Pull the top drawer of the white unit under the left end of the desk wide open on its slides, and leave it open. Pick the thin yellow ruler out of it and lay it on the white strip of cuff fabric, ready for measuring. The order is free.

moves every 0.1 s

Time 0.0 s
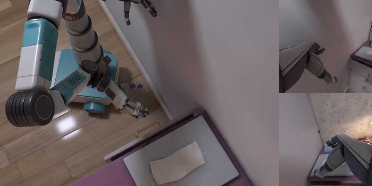C571 R507774345589546505522468408093t515490622i521603619m504605623r487605619l472601598e431707316 L506784435533577445406532488093t515510622i521397619m504395623r487394619l472398598e454786535

hold
R500500501501499499500t500504500i500497501m500496500r500496500l500498501
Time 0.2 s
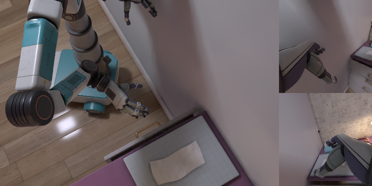C571 R507774345589546505522468408093t515490622i521603619m504605623r487605619l472601598e431707316 L506784435533577445406532488093t515510622i521397619m504395623r487394619l472398598e454786535

R501502503502496498500t500507500i500494502m500493500r500493500l500495503
R503505506504492496500t500510500i500491503m500490500r500490500l500493504
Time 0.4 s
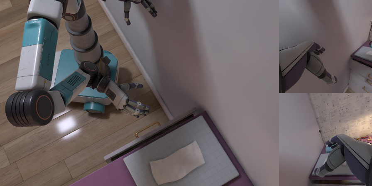C571 R508774346589544510525470408090t515495622i521600620m504600623r488600620l472598600e431707316 L506785435533577445406532488093t515510622i521397619m504395623r487394619l472398598e454786535

R505507510506488494500t500511500i500490503m500489500r500489500l500494503
R506509512507486493500t500511500i500489502m500489500r500489500l501493503
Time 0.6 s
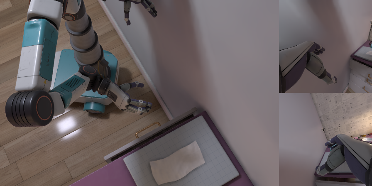C571 R509776349590538521532473409077t515502622i521593622m504594623r488594620l472594602e430708316 L506785435533577445406532488093t515510622i521397619m504395623r487394619l472398598e454786535

R506510512508485493500t500512500i500489501m500488500r500489500l501492503
R505511513508485494500t500510500i500489501m500488500r500489500l501491503
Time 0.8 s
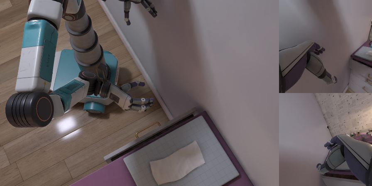C571 R510778352589532533541476412063t515508622i521586623m504587623r488587620l472589604e430710316 L506785435533577445406532488093t515510622i521397619m504395623r487394619l472398598e454786535

R504511513507484495500t500507500i500490500m500488500r500489500l500491503
R504511513506483496500t500506500i500489500m500489500r500489500l500491502
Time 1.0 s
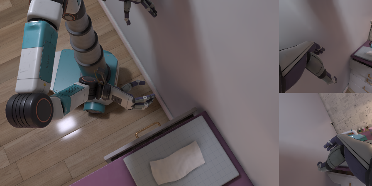C571 R511780355585527545551479417052t515513622i521580623m504579623r488580620l472584606e429712316 L506784435533577445406532488093t515510622i521397619m504395623r487394619l472398598e454786535

R503512513505483497500t500505500i500489500m500489500r500489500l500492502
R502513513505482497500t500506500i500489500m500489500r500489500l500491502
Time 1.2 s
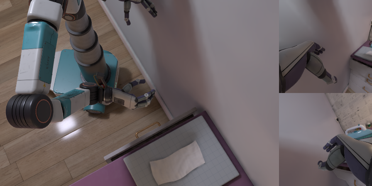C571 R512783359579523557561481423042t515516622i521573623m504573623r488573620l472579607e428715316 L506784435533577445406532488093t515510622i521397619m504395623r487394619l472398598e454786535

R502513513505482498500t500507500i500495500m500495500r500494500l500492501
R501516514503482500500t500508500i500495500m500495500r500495500
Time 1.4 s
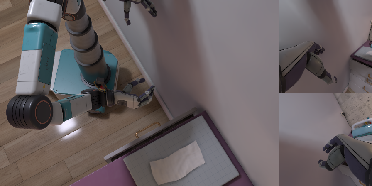C571 R512786362570520568571482432034t515520622i521569623m504568623r488569620l472573608e427718317 L506784435533577445406532488093t515510622i521397619m504395623r487394619l472398598e454786535

R500519515501482503500t500508500i500497500l500495500
R498521515499482504500t500504500l500496500
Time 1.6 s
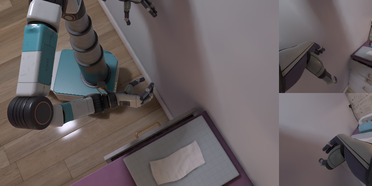C571 R511791366560521577580485442027t515525622i521567623m504566623r488567620l472571608e426721317 L506784435533577445406532488093t515510622i521397619m504395623r487394619l472398598e454786535

R498522514499482505500t500505500
R497525513497483507500t500504499i500498500m500499500
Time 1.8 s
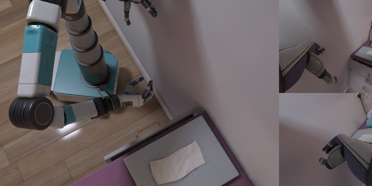C571 R510796369548524584588487454025t515526622i521566623m504566623r488567620l472569608e426725318 L506785435533577445406532488093t515510622i521397619m504395623r487394619l472398598e454786535

R497527512494485509500t500509497i500495499m500498499
R496529511493486510500t500502500i499500500m500501500
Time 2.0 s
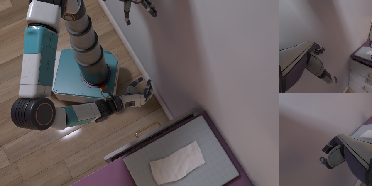C571 R509803372537531588593492464018t515531621i521563623m504565623r488567620l472569608e426727318 L506785435533577445406532488093t515510622i521397619m504395623r487394619l472398598e454786535

R496530509492487511500i500501500m500501500
R497531506490489511500
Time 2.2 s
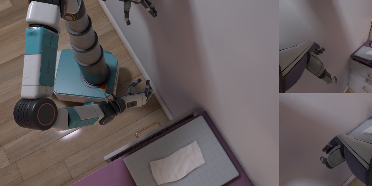C571 R508810374525539589596498473021t515530622i521565623m504566623r488567620l472569608e427730319 L506785435533577445406532488093t515510622i521397619m504395623r487394619l472398598e454786535

R497532505488492512500
R497532503487494512500i500501500
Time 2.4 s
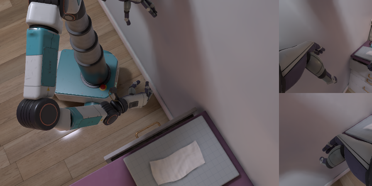C571 R507816375519546587597503478022t515529622i521565623m504566623r488567620l472569608e428732320 L506785435533577445406532488093t515510622i521397619m504395623r487394619l472398598e454786535

R497532501486495512500
R498531499485497512500
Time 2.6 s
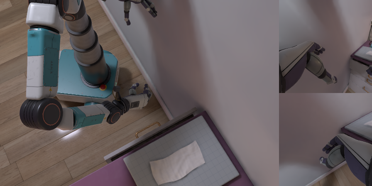C571 R506825375509559580598511481022t515529622i521566623m504566623r488567620l472569608e430734320 L506785435533577445406532488093t515510622i521397619m504395623r487394619l472398598e454786535

R499529497485500511500
R499528495485502510500
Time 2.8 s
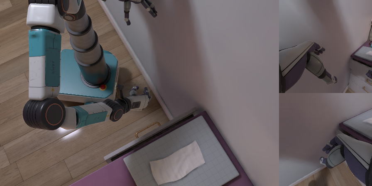C571 R506832373504568573596517479022t515529622i521566623m504566623r488567620l472569608e432735320 L506785435533577445406532488093t515510622i521397619m504395623r487394619l472398598e454786535

R499529494484503510500
R501527493483504509500
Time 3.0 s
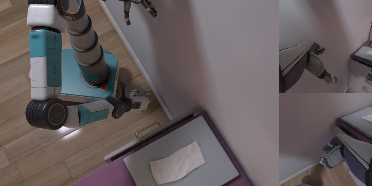C571 R506839371501577564594521474022t515529622i521566623m504566623r488567620l472569608e433737321 L506785435533577445406532488093t515510622i521397619m504395623r487394619l472398598e454786535

R501524492484505507500
R501522490484507506500
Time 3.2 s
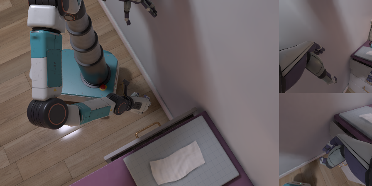C571 R506844369499584555592522468022t515529622i521566623m504566623r488567620l472569608e432741323 L506785435533577445406532488093t515510622i521397619m504395623r487394619l472398598e454786535

R501522488483508505500
R502520488483508504500
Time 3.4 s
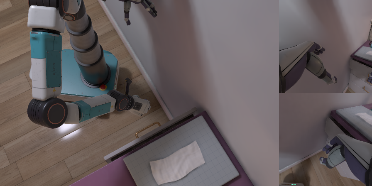C571 R506849366499590544589521460022t515529622i521566623m504566623r488567620l472569608e431746325 L506785435533577445406532488093t515510622i521397619m504395623r487394619l472398598e454786535

R502518489484509503500
R503515489484510501500
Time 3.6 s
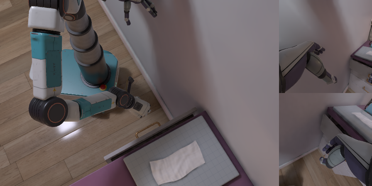C571 R507852364499593536587518453022t515529622i521566623m504566623r488567620l472569608e430751328 L506785435533577445406532488093t515510622i521397619m504395623r487394619l472398598e454786535

R503514488484510500500
R503513488484510500500
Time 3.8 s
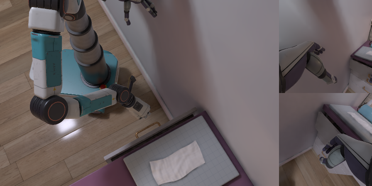C571 R508856360502598521582511443022t515529622i521566623m504566623r488567620l472569608e428756331 L506784435533577445406532488093t515510622i521397619m504395623r487394619l472398598e454786535

R504511488484510499500e501523517
R504509489484510497500e501522518
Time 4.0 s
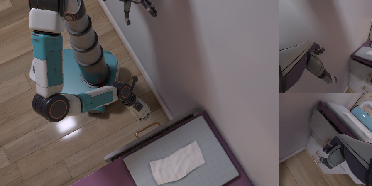C571 R509859357504599509577503436022t515529622i521566623m504566623r488567620l472569608e428761335 L506785435533577445406532488093t515510622i521397619m504395623r487394619l472398598e454786535

R503507491484510495500
R502506492485510495500
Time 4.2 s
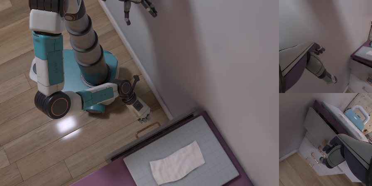C571 R509860355508600500573494432022t515529622i521566623m504566623r488567620l472569608e428766339 L506784435533577445406532488093t515510622i521397619m504395623r487394619l472398598e454786535

R503505492485510494500
R504503492485510493500
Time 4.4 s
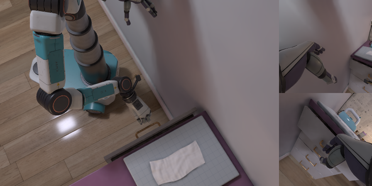C571 R510861353511599488567484428022t515529622i521566623m504566623r488567620l472569608e428771344 L506784435533577445406532488093t515510622i521397619m504395623r487394619l472398598e454786535

R503502493486509492500
R503501494486509491500
